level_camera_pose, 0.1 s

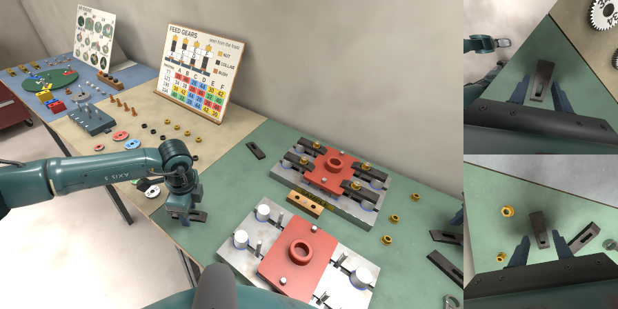R 551 507 265, 0 100 0, -20 0 -98, 45. L -115 532 331, 0 100 0, 14 0 99, 44. Base. Camera 1407, 0 69 72, 100 0 0
R638627316500600500480500402045 L471633333500600500514500599044 B500500500

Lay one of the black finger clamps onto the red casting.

L471633333500600500514500599016
